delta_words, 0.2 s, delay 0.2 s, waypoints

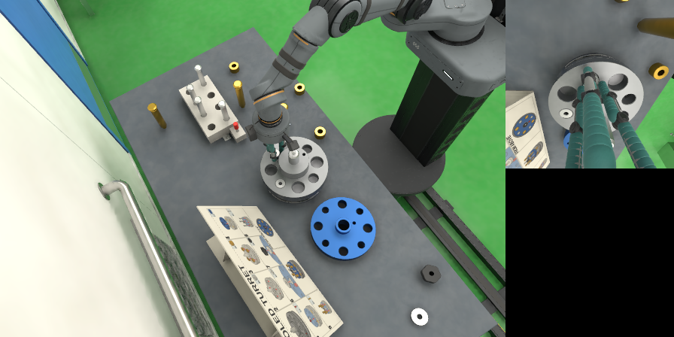R -43 1029 537, 0 100 0, 13 0 99, 29. Base. Camera 1122, -10 90 42, 99 11 0

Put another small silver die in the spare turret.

R down 2 tipaway 0 open 10
